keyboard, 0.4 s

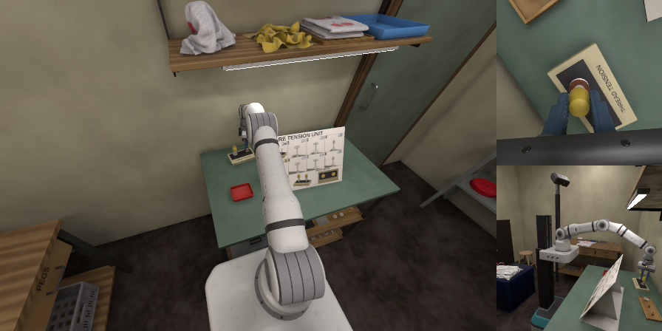R -8 720 819, 1 100 0, -4 0 -100, 24. Base. Head -18 48. Camera 809, 0 74 67, 100 0 0

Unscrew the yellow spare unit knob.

> q48 x24
